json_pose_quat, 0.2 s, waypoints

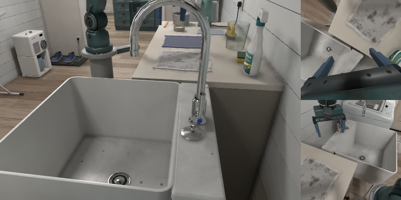R 366 153 1099, 0 0 -100, 0 100 0, 110. Camera 1085 -481 1278, -70 52 -49, 60 80 -1
{"arm": {"position": [0.366, 0.153, 1.099], "rotation": [0.000, 0.000, 1.000, 0.000], "gripper": 0.110}}

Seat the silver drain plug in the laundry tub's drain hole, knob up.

{"arm": {"position": [0.372, 0.143, 1.090], "rotation": [0.010, -0.009, 1.000, -0.002], "gripper": 0.070}}
